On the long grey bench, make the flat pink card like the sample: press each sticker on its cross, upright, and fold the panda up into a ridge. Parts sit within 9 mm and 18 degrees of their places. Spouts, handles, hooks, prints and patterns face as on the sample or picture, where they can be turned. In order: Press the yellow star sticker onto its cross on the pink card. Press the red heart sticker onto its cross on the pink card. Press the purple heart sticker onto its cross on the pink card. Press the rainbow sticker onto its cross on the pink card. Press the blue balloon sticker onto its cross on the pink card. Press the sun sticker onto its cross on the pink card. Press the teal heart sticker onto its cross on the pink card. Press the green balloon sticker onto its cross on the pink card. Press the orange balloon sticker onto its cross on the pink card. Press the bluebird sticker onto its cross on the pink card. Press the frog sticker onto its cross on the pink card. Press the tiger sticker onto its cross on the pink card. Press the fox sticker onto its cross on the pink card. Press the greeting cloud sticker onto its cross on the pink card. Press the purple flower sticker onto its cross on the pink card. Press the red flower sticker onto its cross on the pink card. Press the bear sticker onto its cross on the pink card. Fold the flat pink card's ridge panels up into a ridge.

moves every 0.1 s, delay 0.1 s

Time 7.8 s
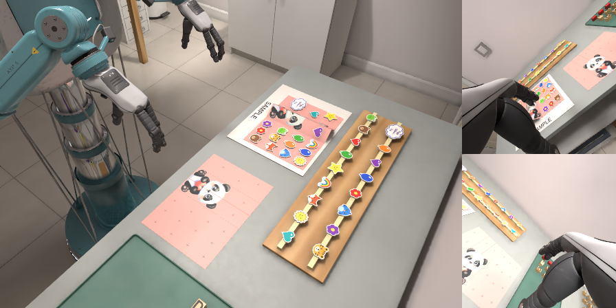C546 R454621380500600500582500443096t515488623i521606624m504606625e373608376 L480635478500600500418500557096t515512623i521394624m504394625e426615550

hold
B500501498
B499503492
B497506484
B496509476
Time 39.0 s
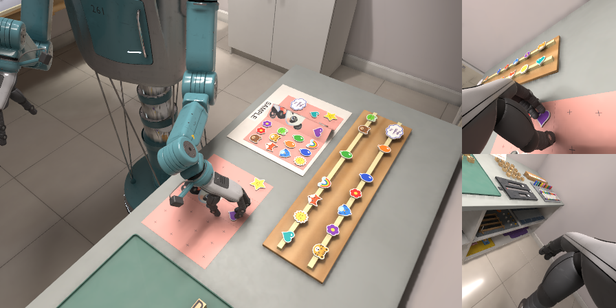C546 R366651419500600500467500405096t515488623i521606624m504606625e351647495 L498690377501600500400501502034t515478624i521429625m504428625e480647451

hold
L500498500i500499500
L501489501
L509476503500503500500
L519469507500506500500
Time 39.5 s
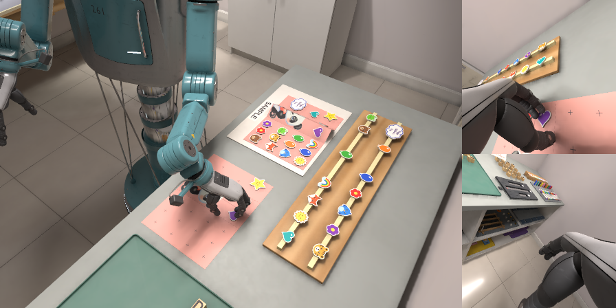C546 R366652418500600500467500405096t515488623i521606624m504606625e351647495 L498688377500600500400500502035t515478624i521428625m504428626e480647451

L534472511500510500500
L547480514500513500500e539506520
L555490517500515500500e545505526
L557496519500516500500e544503530
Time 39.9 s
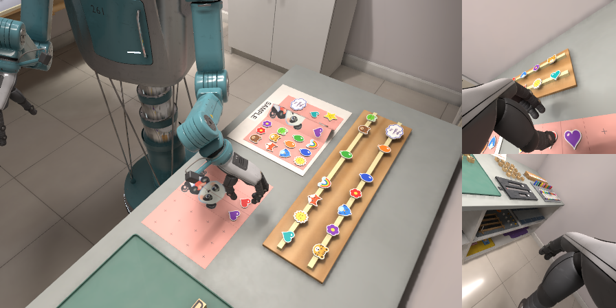C546 R366652418500600500467500405096t515488623i521606624m504606625e351647495 L512677382500600500401500515035t515478624i521428625m504428626e491650456

L558499519500517500500e542500532
L558500518500517500500e541496533
L558503518500517500500
L557506519500516500500
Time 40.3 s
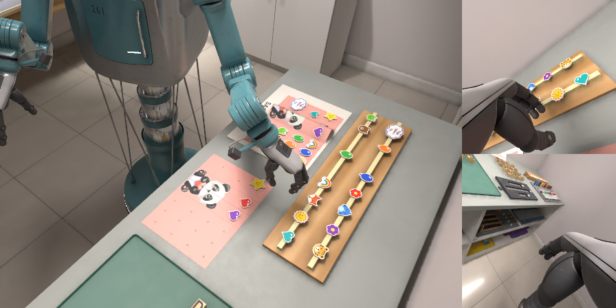C546 R366652418500600500467500405096t515488623i521606624m504606625e351647495 L536676389500600500408500539035t515478624i521428625m504428626e509650469

L553509518500515500500
L546511515500513500500
L534510511500510500500
L523507507499506500500
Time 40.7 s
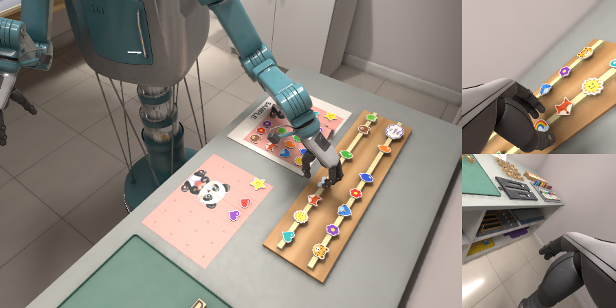C546 R366652418500600500467500405096t515488623i521606624m504606625e351647495 L559679396500600500419500558035t515478624i521428625m504428626e522645481

L511504504
L503502502500501499500
hold
hold
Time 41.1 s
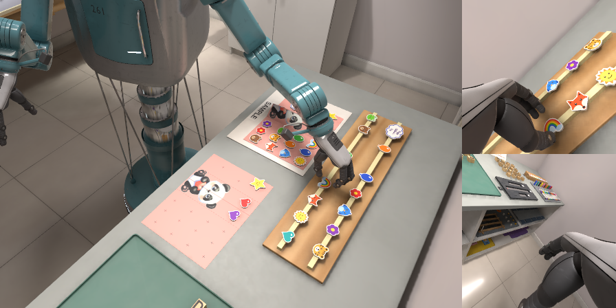C546 R366652418500600500467500405096t515488623i521606624m504606625e351647495 L565681398500600500423500563035t515478624i521428625m504428626e525644483

L500506499500495500500
L499511499500492501500
L499512499500494500500
L500510500
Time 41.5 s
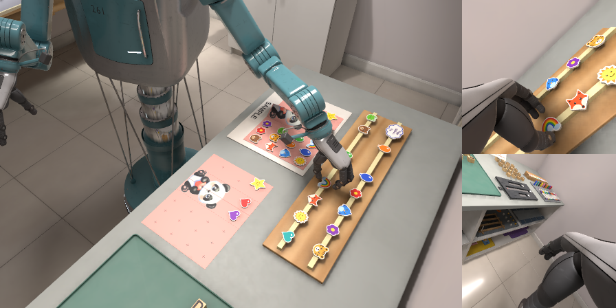C546 R366652418500600500467500405096t515488623i521606624m504606625e351647495 L565684398500600500419500559035t515478624i521428625m504428626e523645482

L500506500500499500500
hold
hold
hold
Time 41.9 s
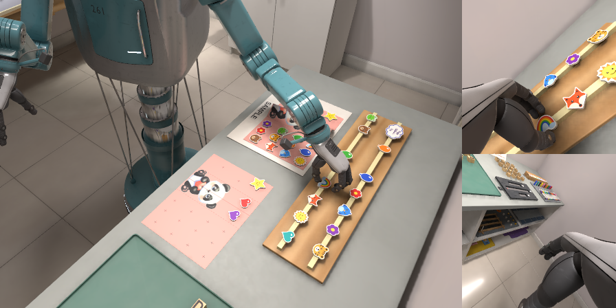C546 R366652418500600500467500405096t515488623i521606624m504606625e351647495 L565686398500600500418500557035t515478624i521428625m504428626e522645482

Lt500495500i500505500m500506500
hold
Lt500495500i500505500m500506499
Lt500501500i500505500m500506500
Li500505500m500506500
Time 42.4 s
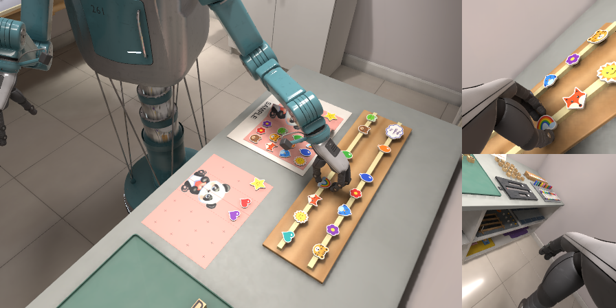C546 R366652418500600500467500405096t515488623i521606624m504606625e351647495 L565686398500600500418500557026t515475624i521433625m504434626e522645482

Li500505500m500505500
Li500506500m500506500
Lt500498500i500501500m500501500
Lt501494499i500503499m500502499
hold
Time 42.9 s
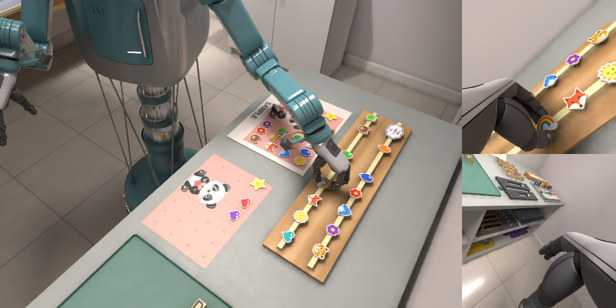C546 R366652418500600500467500405096t515488623i521606624m504606625e351647495 L565686398500600500418500557022t515475624i521438626m504439626e522645481

Lt501493499i500505498m500504498
L500499500
L500496500
L500492500
L495487498t500494499i499504499
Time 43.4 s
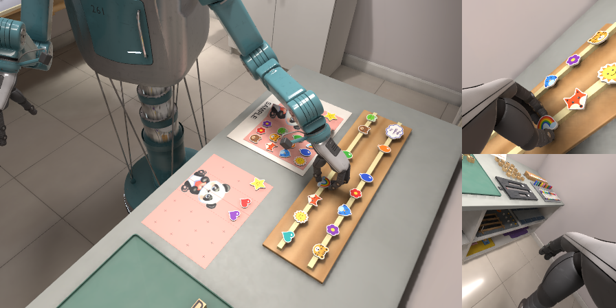C546 R366652418500600500467500405096t515488623i521606624m504606625e351647495 L565685398500600500418500557020t515475624i522439625m503440625e522645482

L486481493500501500500
L473480486
L459483480500501500500e492503484
L448489475500502500500
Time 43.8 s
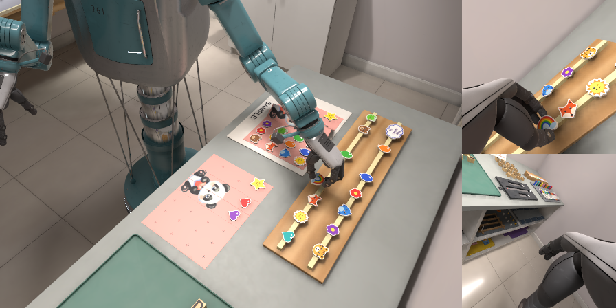C546 R366652418500600500467500405096t515488623i521606624m504606625e351647495 L557678394500600500418500558020t515475625i521439625m503440625e522645479

L443496472
L441500471500502501500
L441500470500502501500
L441503471500502501500
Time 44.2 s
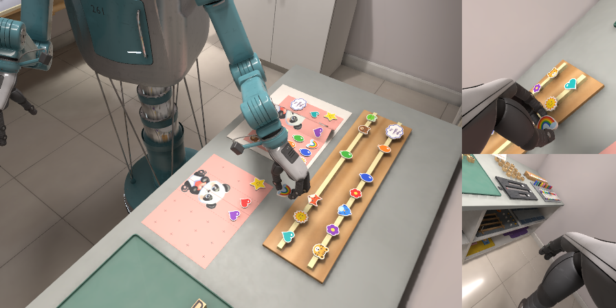C546 R366652418500600500467500405096t515488623i521606624m504606625e351647495 L532676382500600500420500560020t515475625i521439625m503440625e514648469

L441510471500502500500t499493499m501502500
L444519472500502500500
L449527474500502500500
L458528480500502500500
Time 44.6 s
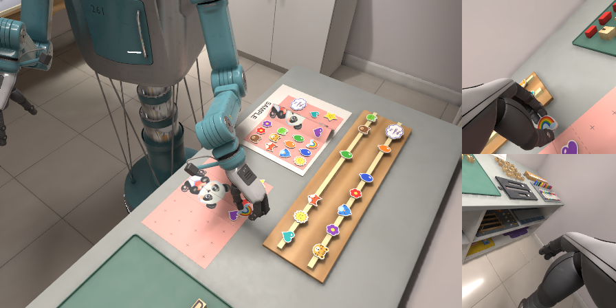C546 R366652418500600500467500405096t515488623i521606624m504606625e351647495 L508682370500600500421500562020t514475625i521439625m504440626e500649458

L470523486
L483515492
hold
hold
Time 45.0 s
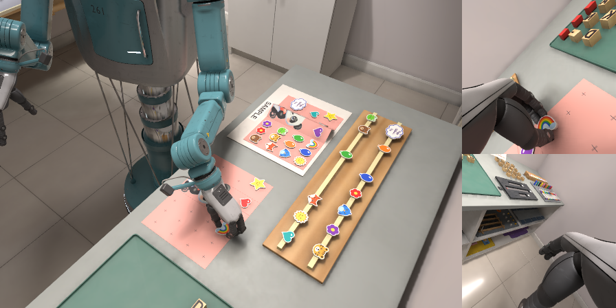C546 R366652418500600500467500405096t515488623i521606624m504606625e351647495 L497690365500600500422500563020t514475625i521439625m504440626e491648453

L501500500
hold
Lt501495499i500503499m500502499
L501500500t500498500i500501500m500501500
L502500500t500501500i500499500m500499500
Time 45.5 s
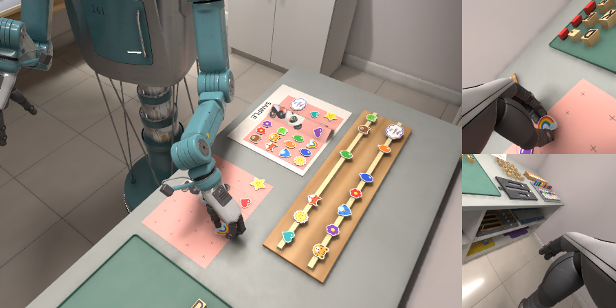C546 R366652418500600500467500405096t515488623i521606624m504606625e351647495 L497690365500600500422500563021t514475625i521439625m504440626e491648453

L502500500t500501500i500499500m500498500
Lt500502500i500498500m500498500
L500496500t500502500i500497500m500497500
L498493502t500505500i500494500m500494500
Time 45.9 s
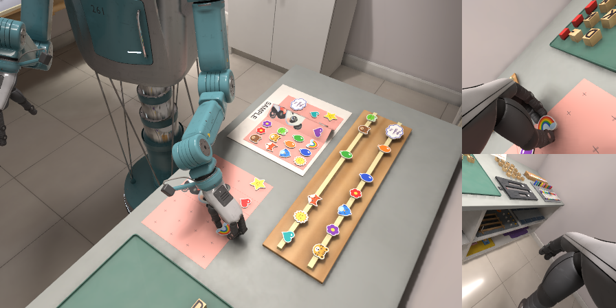C546 R366652418500600500467500405096t515488623i521606624m504606625e351647495 L498690365500600500422500563024t514476625i521437625m504438626e491648453

L493494505t500502500m500492500
L489498508t501499499i500496500m500495499e500503506
L492502507e501502506
L497505504t501497500
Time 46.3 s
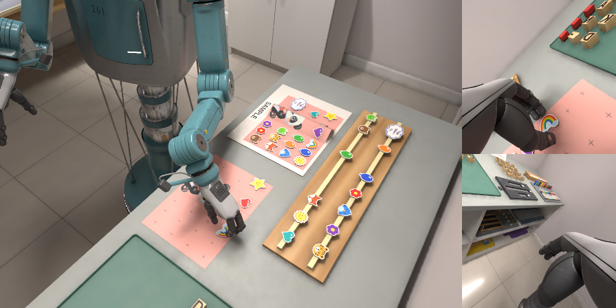C546 R366652418500600500467500405096t515488623i521606624m504606625e351647495 L495688367500600500422500563033t514479625i521431625m504431626e491649454

L499507501
L499507500
L499505500
hold
